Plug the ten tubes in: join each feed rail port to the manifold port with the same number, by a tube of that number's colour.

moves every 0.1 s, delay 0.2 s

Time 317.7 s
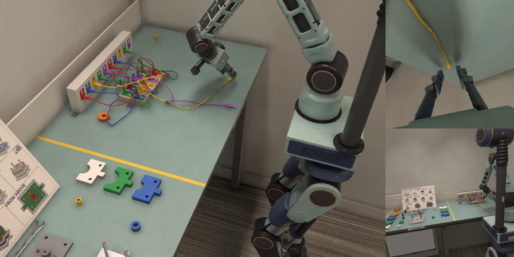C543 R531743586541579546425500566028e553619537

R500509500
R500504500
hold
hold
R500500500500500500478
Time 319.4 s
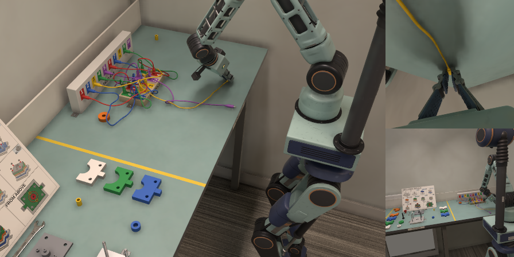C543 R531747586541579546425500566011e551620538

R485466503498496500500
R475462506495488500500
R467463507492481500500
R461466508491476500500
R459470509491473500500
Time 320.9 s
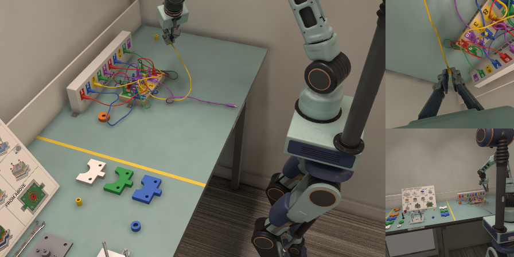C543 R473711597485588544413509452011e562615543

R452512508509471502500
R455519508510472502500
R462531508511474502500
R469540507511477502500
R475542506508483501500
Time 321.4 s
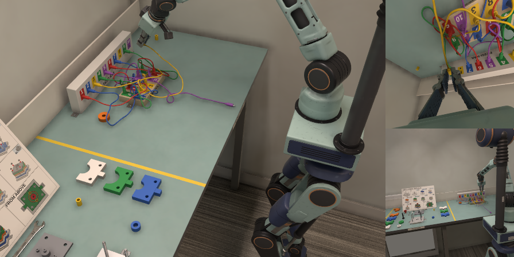C543 R446719602458580542452519414011e552626553

R479535506504491501500
R482523507502496501500
R486511505
R493503502
R498501501
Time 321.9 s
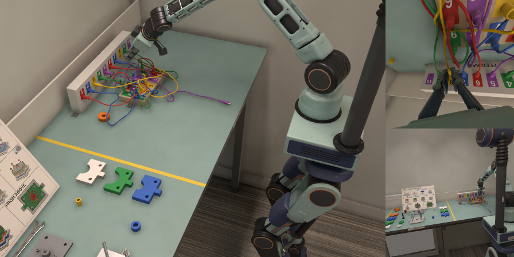C543 R434735605449576540467526409011e543637557

hold
hold
hold
hold
R498500500
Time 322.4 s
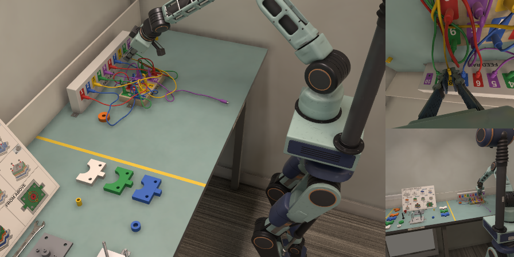C543 R434735605449576540467526409011e542637557

R496500501
R496500501
R497500502
R497499502
R497499501
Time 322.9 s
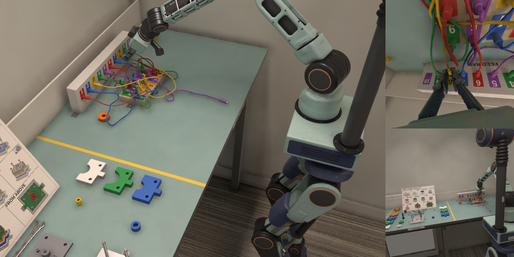C543 R432735606449576540467526409011e542639558

R496500501
R495500501500500501500
R495499501
R494499501501499502500
hold
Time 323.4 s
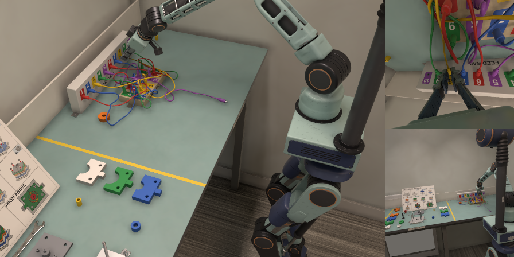C543 R431735606450576540466526409011e541640559

hold
hold
R490498503500499502500
R485497504501499503500
R483497504
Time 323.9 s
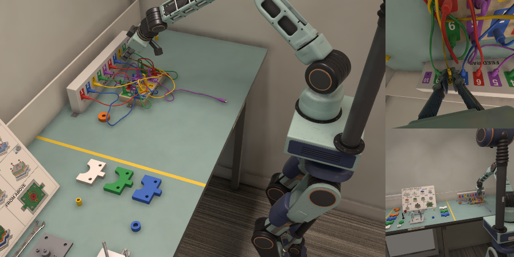C543 R431735606449576541467526409011e541640559

R481496505501498504500
R481497505
hold
R485498504
R485499504
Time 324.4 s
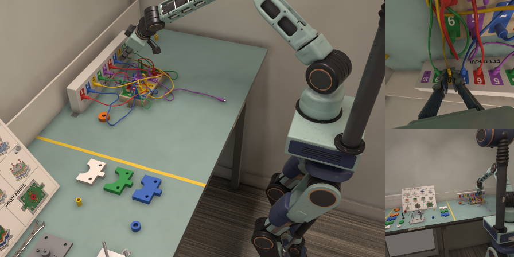C543 R430735607449576540467526409011e540642560

hold
R484500504
hold
R485499504
R489499502501499503500
R494500501501499501500
R498500500
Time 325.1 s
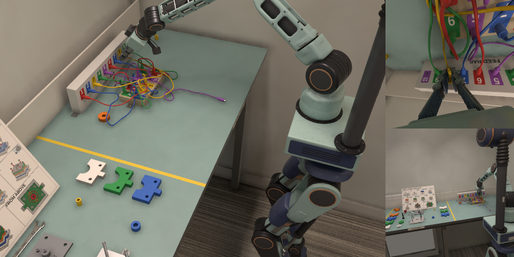C543 R430735607449576540467526409011e540642560

R500501499500500500500
R501501499
hold
hold
R501501499500500499511
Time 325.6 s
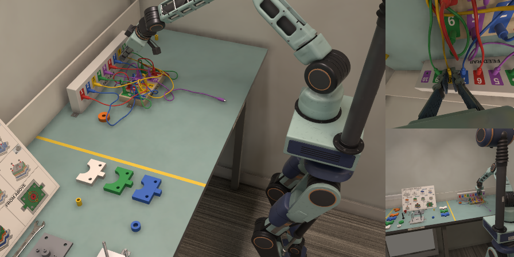C543 R430735607449576540467526409011e541641559

hold
hold
hold
R502497499
R505492496
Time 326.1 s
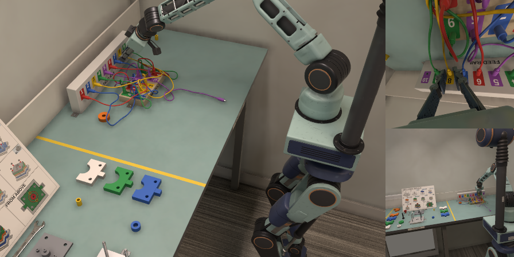C543 R430735607450576541467526409022e541641559

R511483491498502500500
R518475486495505500500
R523470485491511501500
R526470485484519501500
R527472485479526501500
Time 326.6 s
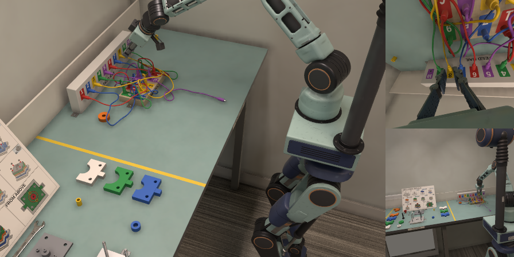C543 R437724601452579539459519411022e548631556

R526475487478530500500
R526480487479532499500
R527484487480533499500
R530488487481534498500
R531493486482535496500
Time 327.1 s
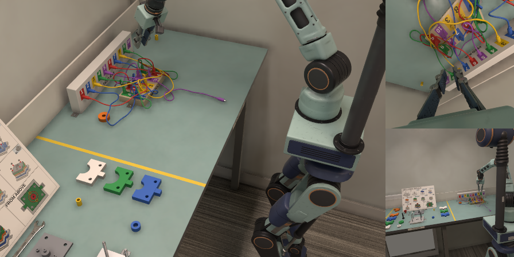C543 R452712594470591528417490445022e555624554

R531497485484536495500
R530501484486535494500
R531504485488536493500
R530506485489536492500
R529507484491536491500
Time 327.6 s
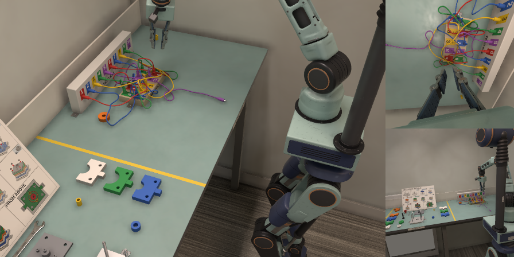C543 R469710586492599513401491511022e556622551

R530509484493536489500
R530510484494536488500
R529511484496536488500
R529511485498536487500
R528511485499535485500
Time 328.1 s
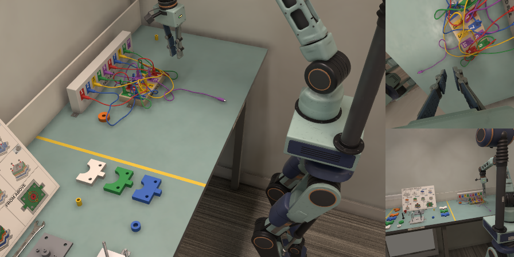C543 R484715578513599499426511567022e554622550

R528512485500535484500
R528514485502534484500
R529514485504533483526
R528514484505533481500
R529517484507532480500
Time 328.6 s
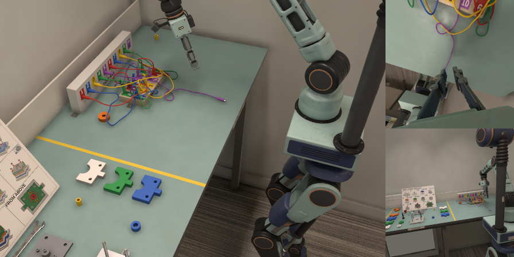C543 R501722569537591482494521598022e550625548

R529520484508529481500
R529523484507524483500
R526527486505516488500e494507504
R519527490503508494500
R511521495501503498500
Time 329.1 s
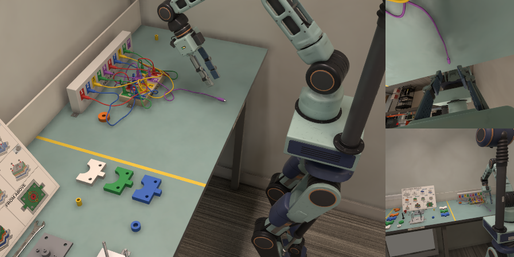C543 R517734561553580471546502589048e545629548

R504513498
hold
hold
hold
R501504499500500500474
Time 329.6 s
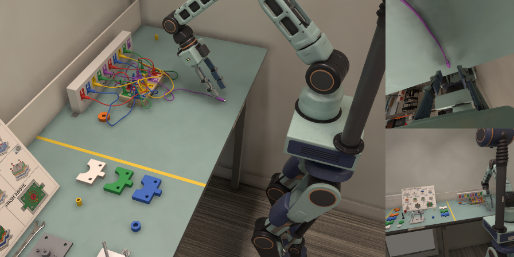C543 R520740560554579470548500588048e543631549

R502509498
R501514498
R500516499
R500514500
R500509500
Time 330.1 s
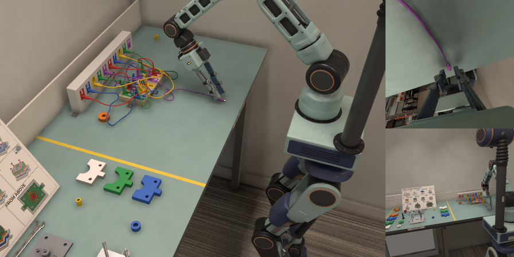C543 R520745559554579470548500588022e542632550

hold
R500501500
hold
hold
R500500500500500500478
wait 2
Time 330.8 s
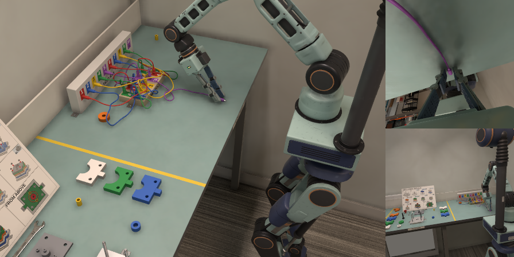C543 R520748559554579470548500588022e541634550

hold
hold
hold
hold
hold
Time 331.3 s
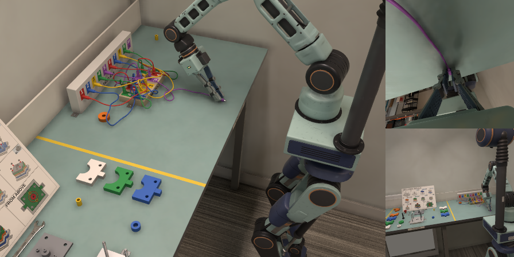C543 R520748559554579470548500588010e541634550

R500493500
R500485501
R502475504500499501500
R504466509498496503500
R507459517496490507500
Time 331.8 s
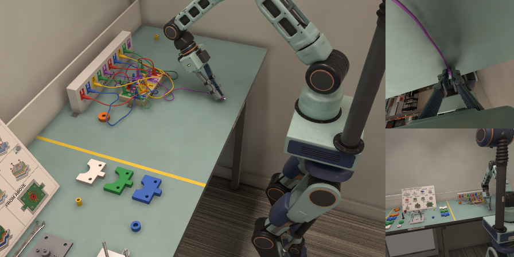C543 R520744559554579470548500588010e544631549

R509458525494483512500
R512463530493478515500
R511470532493474516500
R505476534494472516500
R499479536495470516500
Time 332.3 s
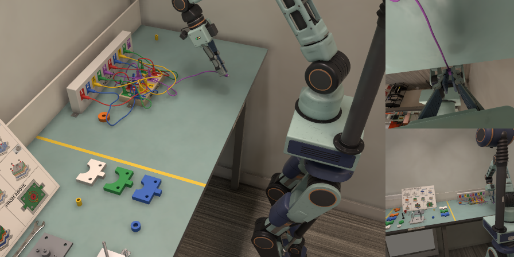C543 R525723571544587477519516597010e561618547

R493482536496470516500
R489484536497469515500
R485488536499468514500
R481490534500469513500
R478492533502469513500
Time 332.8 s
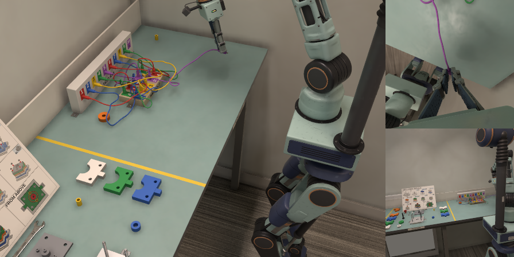C543 R522712591526596489458521588010e570614549

R476493532503468512500
R473495529504467511500
R470496527505467510500
R467497524507467509500
R465499520508468509500
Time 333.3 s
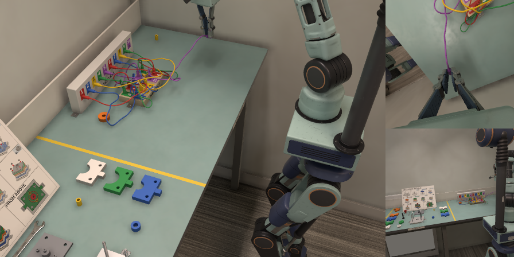C543 R508709608506600503412504548010e571616555

R464501516509468508500
R462502513510468507500
R460503510512468506500
R459504507513468505500
R459506504514469504500
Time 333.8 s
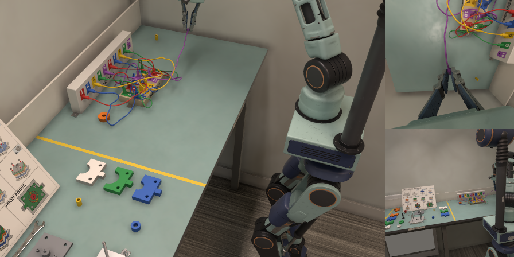C543 R488708618486598517401488488010e569619559

R459507503515469503500
R460509501516470502500
R460511501518471502500
R461515501519471501500
R463520502519472500500
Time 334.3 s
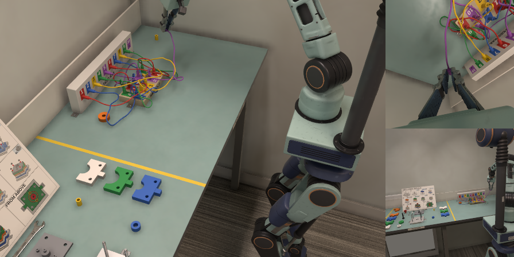C543 R466712620467590530426495433010e564624562

R468531504519476499500
R472540504517479499500
R475540504512485500500
R479533506507493500500
R483521506503497500500
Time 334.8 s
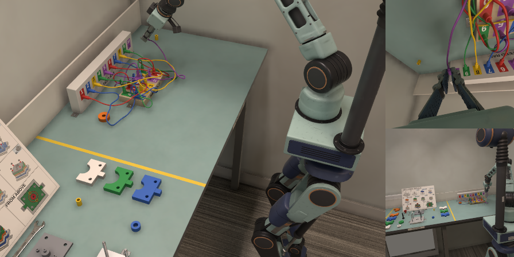C543 R448727622452578539463522410010e552633564

R487510505
R493503503
hold
R500500499
hold
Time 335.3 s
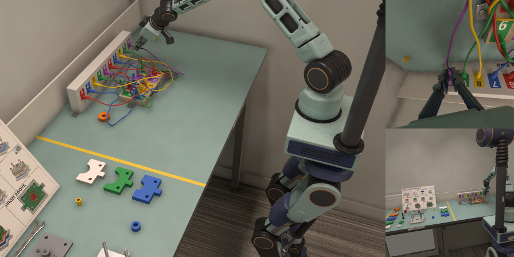C543 R441735625450577540467526409010e547640566

hold
R498500500
R496500500
R496500500
R497500501
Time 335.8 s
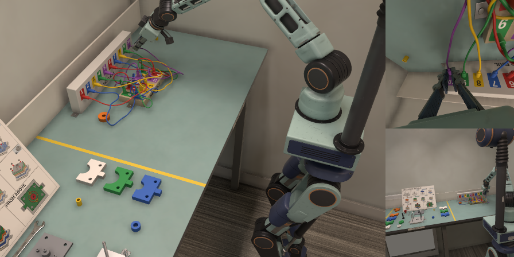C543 R440735624450577540467526409010e547640566

R497499501
R497499501
R496499501500500501500
R495499502
R495499502
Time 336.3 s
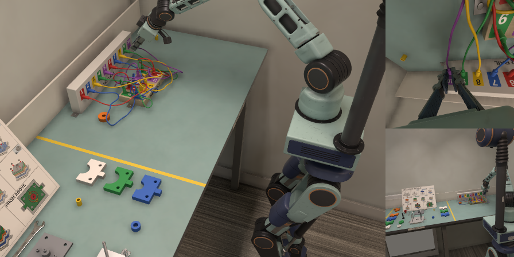C543 R439735625450577540467526409010e546641566

R495499502501499501500
hold
R495499501501500502500
hold
hold
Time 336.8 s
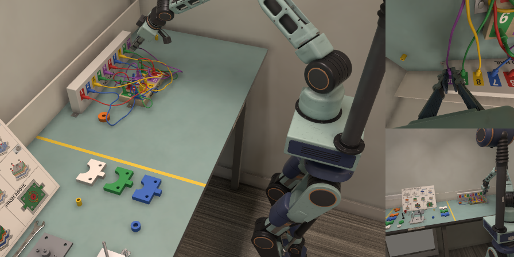C543 R438735625450576540467526409010e546642566

R490498503501499502500
R485497504501499503500
R482496504501498504500
R480495504
R480496504
